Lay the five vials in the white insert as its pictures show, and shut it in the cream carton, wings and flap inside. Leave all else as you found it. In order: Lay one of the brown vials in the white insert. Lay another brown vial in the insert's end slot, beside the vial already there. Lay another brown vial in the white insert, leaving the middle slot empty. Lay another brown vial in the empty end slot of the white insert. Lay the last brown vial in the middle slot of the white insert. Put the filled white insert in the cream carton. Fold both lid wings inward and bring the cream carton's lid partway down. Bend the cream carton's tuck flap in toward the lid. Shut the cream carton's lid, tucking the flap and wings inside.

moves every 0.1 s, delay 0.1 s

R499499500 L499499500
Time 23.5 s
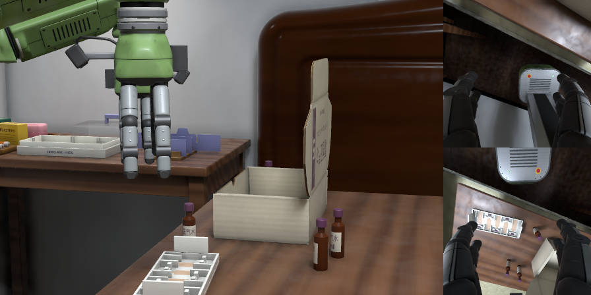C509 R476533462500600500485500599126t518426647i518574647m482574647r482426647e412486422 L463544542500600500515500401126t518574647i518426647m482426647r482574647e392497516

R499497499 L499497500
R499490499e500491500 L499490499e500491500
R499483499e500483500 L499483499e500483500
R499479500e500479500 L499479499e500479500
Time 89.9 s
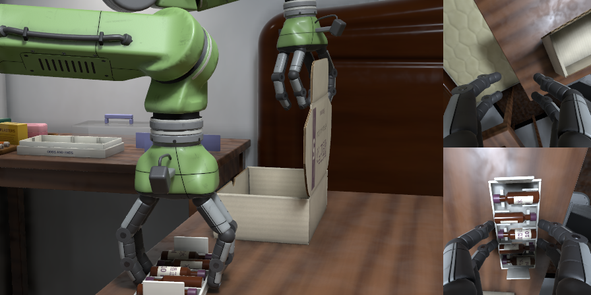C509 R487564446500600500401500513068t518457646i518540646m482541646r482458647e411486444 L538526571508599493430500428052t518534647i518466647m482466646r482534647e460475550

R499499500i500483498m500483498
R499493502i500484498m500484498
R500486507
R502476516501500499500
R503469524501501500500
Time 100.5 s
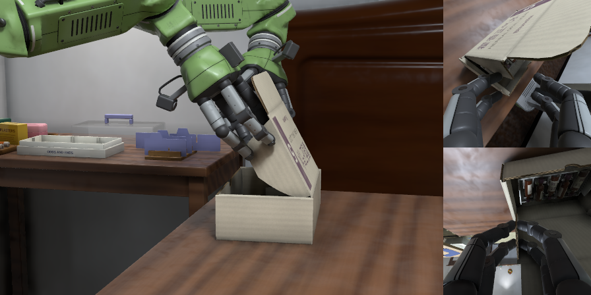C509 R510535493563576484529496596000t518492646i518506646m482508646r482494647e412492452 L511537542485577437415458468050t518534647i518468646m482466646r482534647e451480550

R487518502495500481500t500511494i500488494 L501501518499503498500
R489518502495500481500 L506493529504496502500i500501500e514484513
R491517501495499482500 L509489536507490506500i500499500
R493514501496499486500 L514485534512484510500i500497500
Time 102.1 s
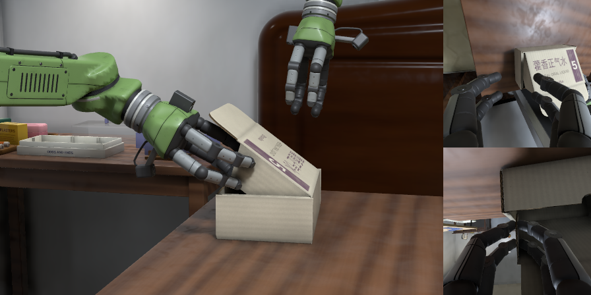C509 R506543494585548480526494596000t518493646i518506646m482508646r482494646e406498447 L534525554481593469479466409052t518534647i518466646m482466646r482534647e472463552

hold
L495500486
L490500471500499500500
L483501454500498500500
L479501443500498500500e474507478
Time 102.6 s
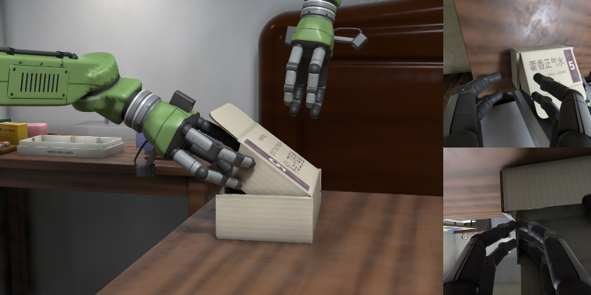C509 R506543494585549479527494596000t518493646i518506646m482508646r482494646e406498447 L532526546481593469479466408052t518534647i518466646m482466646r482534647e467464547

Re500500500 L477502437500498500500e473514478
Rt500508496i500491496m500487494r500512494e500499500 L478503438499498500500e475518481
Rt500503499i500497499m500495498r500504498e500498500 L479506448499498500500e479516486
R499500499t500499500i500501500m500501500r500499500 L481509460e483511490
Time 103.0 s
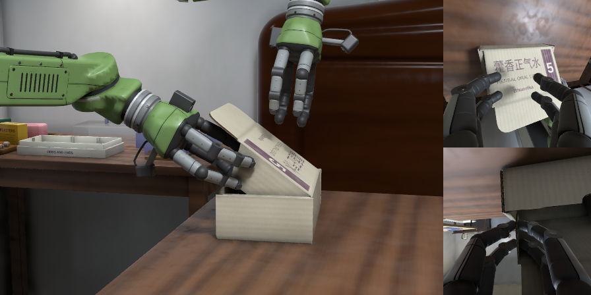C509 R506543494585548480526494596000t518492646i518506646m482508646r482494646e406498447 L525527525483594470481467408052t518534647i518466646m482466646r482534647e458469541

R499500498t500499500i500501500r500499500e500499500 L487508476e490507495
Rt500499500i500502500m500501500r500498500e499501499 L493505489e496502498
R498499499t500499500i500503500m500501500r500497500e500500499 L497502497e498502500
R495497500t500495499i500506500m500504499r500493500
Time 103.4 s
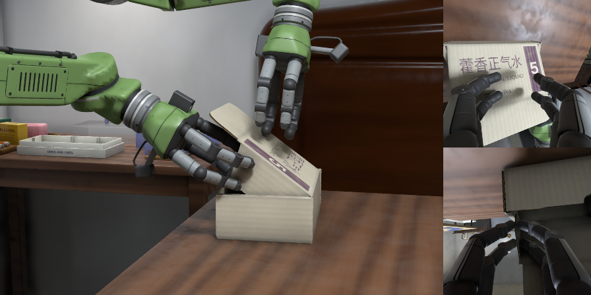C509 R506543493585549479527494596003t518489646i518508646m482511647r482492646e405498447 L519530513483593469483466408052t518534647i518466646m482466646r482534647e453472538

R485491502t500494499i500506500m500505499r500493500 L499500500
R477485502t500496500
R473484494t500499501i500503501m500502500
R474487483
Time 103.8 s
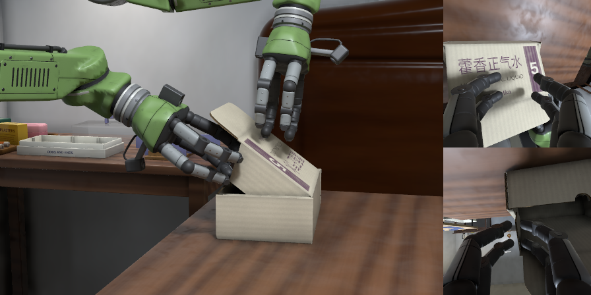C509 R499539494585549480526494596014t518484646i518514646m482516646r482486646e402496443 L519530513483593469483466408052t518534647i518466646m482467646r482534647e453472538

R477491470 L498501500
R481491463498499500500t500502500i500498500m500498500r500503500 L496503500m500499501
R485485471492494501500t500505500i500495500m500496500r500505500 L492509501m500498501
R488477488486489502500i500495500 L488516502
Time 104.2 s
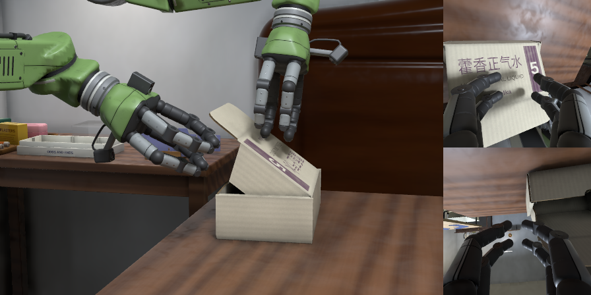C509 R491535482585549480525496597013t518486646i518514647m482515646r482486647e393493430 L519531513483593469482466408052t518534647i518466646m482467646r482534647e452473538

R492475506480485502500t500505500i500495500m500496500r500505500 L486523502
R495479517476482503500t500505500i500495500m500496500r500505500 L486525503
R497483522474480503500t500505500i500495500m500496500r500505500 L489523502
R497486522474480504500t500505500i500495500m500496500r500505500 L493518502
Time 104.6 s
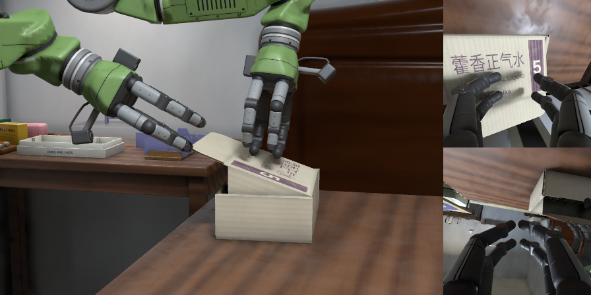C509 R488526485587547486502525597000t518492647i518508647m482510646r482492647e393490428 L514539514482593469482466408052t518534647i518466646m482467647r482534647e448477538

R497488522474480504500t500503500m500496501r500503500 L497509500
R497489522474480503500m500496500 L500498500t500503500i500497501m500494501r500503500
R497490523474479503500t500504498i500494497m500496498r500505498 L505484498t500506500i500494500m500490500r500506500
R497492523474479504500t500505498i500492497m500496497r500506497 L509474498m500490500
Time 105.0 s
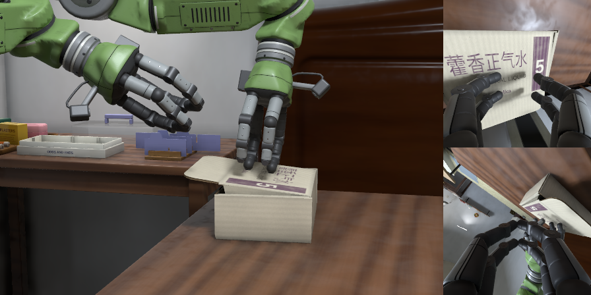C509 R487521494588548493475558578000t518494647i518507648m482508647r482494647e396488430 L513542514482593469483466408055t518536647i518464647m482464647r482535647e448477538

R497494523474479504500m500496498r500507497 L514470497m500492499
R498496522474480504500t500505498i500492497m500495498 L519470496
R499498521475480504500 L525476494m500501500
R501499521476481504500i500493497 L530484492499500499500m500504500
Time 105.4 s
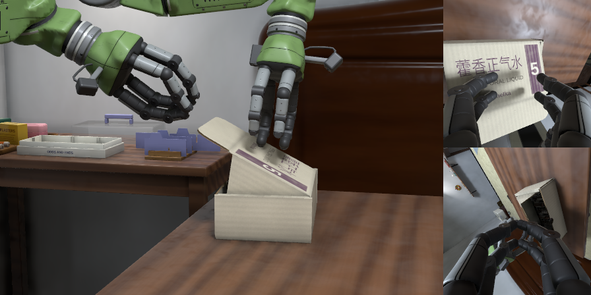C509 R486519503586551500453578541000t518494647i518506648m482508647r482495647e399486435 L520530513483593469482466408064t518540647i518460646m482456646r482539647e455471538

R504502516481484503500 L534502486497499498500
R506503510487489502500t500504498 L537519482496498497500
R504503504 L536533480495498497500
R501500501498498500500i500494497m500495498 L531541481495498496500
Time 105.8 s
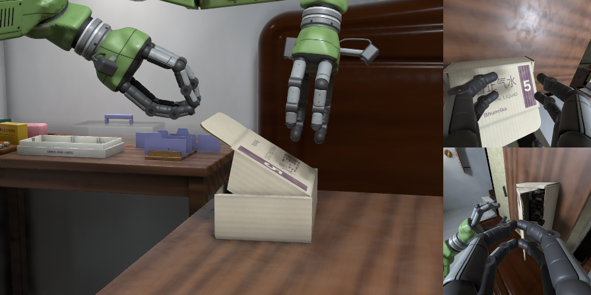C509 R488520509584555504445583513000t518494647i518506648m482508647r482495647e400485438 L532532508484593465483463409064t518540647i518460646m482459646r482540647e466471536

L520547485495498495500
R498499499500500500500 L511548489495497495500
L501539495496498495500
Rt500503498r500505498 L495526499
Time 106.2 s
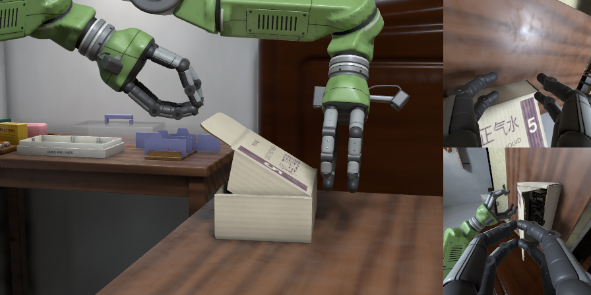C509 R488521509583555504445583510000t518494647i518506647m482508647r482495647e400485438 L543549501488590459484457411064t518540647i518460646m482459646r482540647e474477535

L494513500
Rm500496498 L497504500500499499500
Ri500495497
hold
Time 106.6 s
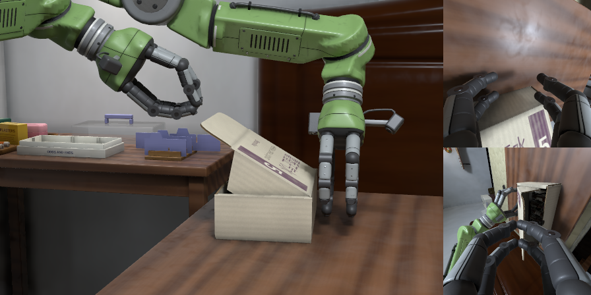C509 R488520509583555504445583510000t518494647i518506647m482508646r482495647e400485438 L542556501492590457483456412064t518540647i518460646m482459646r482540647e473480535

R499501500i500495498
R497505500500499497500t500503498i500495498 L498499500
R496509500499498495500 L496499501
R499512498499498494500i500495498e499502497 L494499502500499499500e492507501
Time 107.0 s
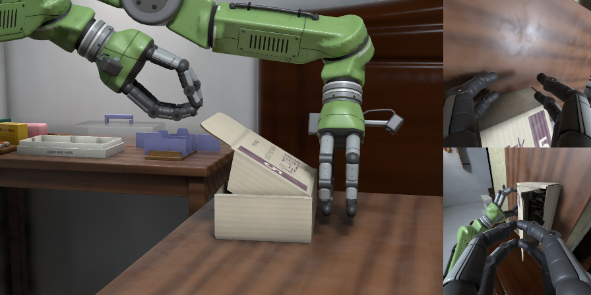C509 R488522509585553505447584510000t518494646i518506647m482508646r482495647e400486437 L541557501492590457484456412064t518540647i518460646m482459646r482540647e472481535

R503512498499499496500r500504498e499503499 L494500502500498499500e494505501
R505511498 L494501502500498500500
R504509499500500501500 L496499501
R503511499501500503500m500496498
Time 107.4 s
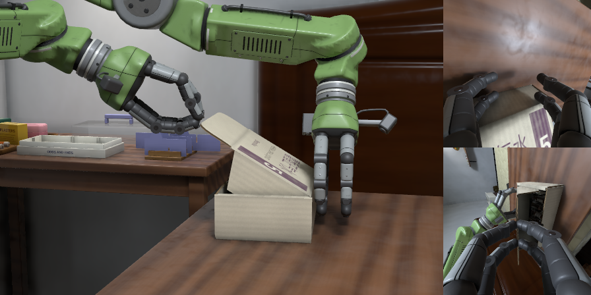C509 R489526509587550505450586508000t518494646i518506647m482508646r482495647e400487438 L539557502493590457485456411064t518540647i518460646m482459646r482540647e469482536

R502514499501500505500t500505498i500493497m500492497r500508496 L498499500
R504516499501500505500i500492497 L498500500
R508518498501499504500r500508496 Lm500502500
R514519497t500503500 Lr500502500
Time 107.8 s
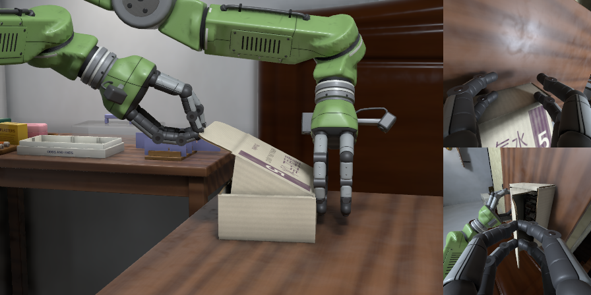C509 R489531509584554505446584509000t518497644i518506646m482508646r482496646e400488438 L540556502494590456485456412064t518540647i518460646m482458646r482538647e469482536

R518519497i500489496r500509496 Lm500504500r500503500
R520518497500499499500i500486495 Lr500504500
R518516497500499497500t500502500m500492496
R514511497500500496500i500487495
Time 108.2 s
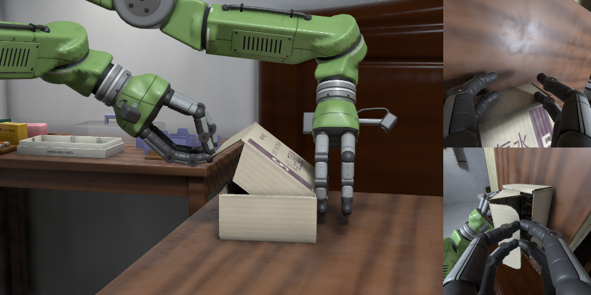C509 R496539508583555505445583509000t518499644i518508648m482508646r482496646e401491442 L540556502493590457485456411064t518540647i518460646m482460646r482539647e469482536

R509507498t500503500m500492497
R502502499t500495502i500496497m500499499r500500499 Lr500502500
R496499500500499501500t500480503i500511499m500513501r500484501
R492494501501499510500t500473502i500521499m500523501r500474501
